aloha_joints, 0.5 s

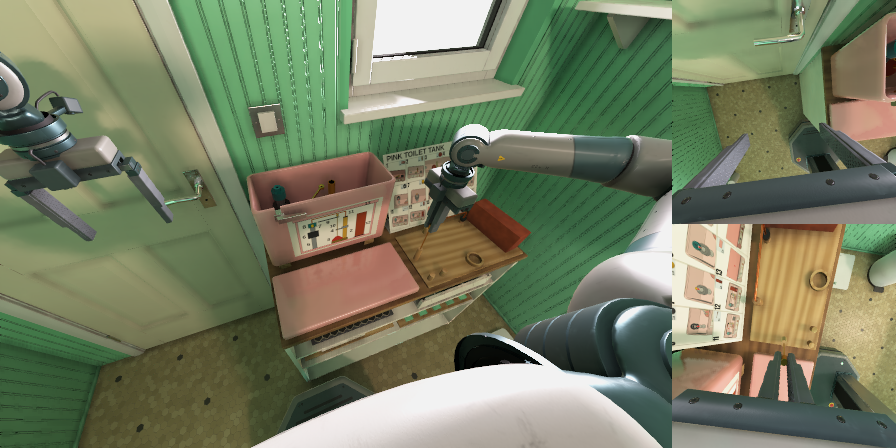R joints 97 79 -104 123 -93 83 -46, 448 -447 966, 0 0 -100, -100 0 0, 12. L joints 105 49 -89 110 -77 98 -118, 554 262 1135, 0 0 -100, 0 -100 0, 128. Torso joints 748. Base. Head -20 48. Camera 129 -28 1471, 63 -23 -75, -34 -94 0
[1.833, 0.855, -1.561, 1.920, -1.337, 1.705, -2.059, 1.00, 1.688, 1.384, -1.812, 2.149, -1.625, 1.452, -0.805, 0.09, 0.748, 0.000, 0.000, 0.000, -0.348, 0.838]

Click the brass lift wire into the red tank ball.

[1.834, 0.854, -1.561, 1.918, -1.336, 1.707, -2.059, 1.00, 1.851, 1.385, -1.793, 2.149, -1.502, 1.586, -0.812, 0.00, 0.747, 0.000, 0.000, 0.000, -0.347, 0.838]
